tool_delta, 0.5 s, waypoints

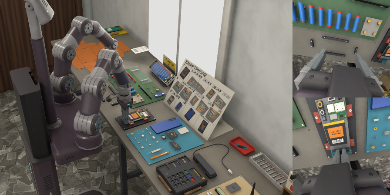R -114 1308 1682, 0 100 -1, 48 -1 -88, 8. L -200 1220 1952, 0 100 0, 46 0 -89, 94. Base. Camera 1354, 0 58 82, 100 0 0

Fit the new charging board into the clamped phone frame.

R499499507500504500498 L499500500500500500500 B500500500
